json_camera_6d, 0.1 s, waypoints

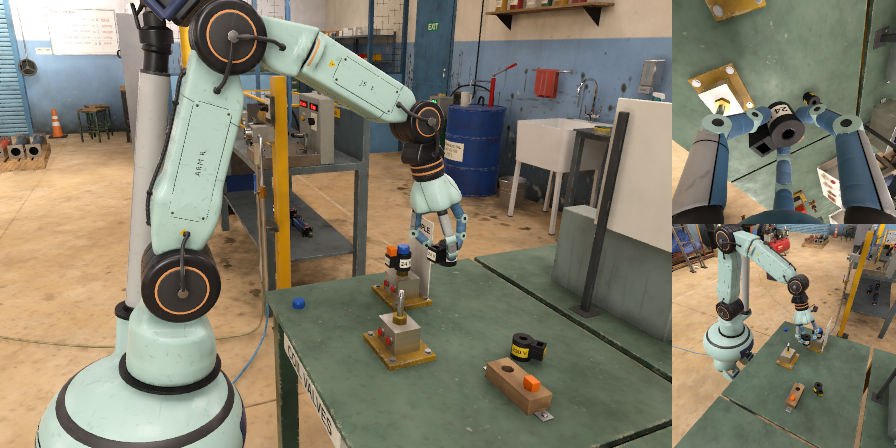R 213 48 945, 29 90 32, 86 -10 -50, 34, tips 0 -25 146, 21 12 146, -22 12 146. Base. Camera 1410, 1 -94 -33
{"arm": {"position": [0.213, 0.048, 0.945], "rotation": [0.421, -0.416, 0.806, 0.860, -0.098, -0.500], "gripper": 0.034, "thumb": [0.000, -0.025, 0.146], "index": [0.021, 0.012, 0.146], "middle": [-0.022, 0.012, 0.146]}, "base": [0.000, 0.000, 0.000]}

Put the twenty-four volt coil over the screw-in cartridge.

{"arm": {"position": [0.161, 0.063, 0.928], "rotation": [0.519, -0.391, 0.760, 0.804, -0.077, -0.589], "gripper": 0.019, "thumb": [0.000, -0.013, 0.142], "index": [0.007, 0.005, 0.140], "middle": [-0.007, 0.004, 0.139]}, "base": [0.000, 0.000, 0.001]}
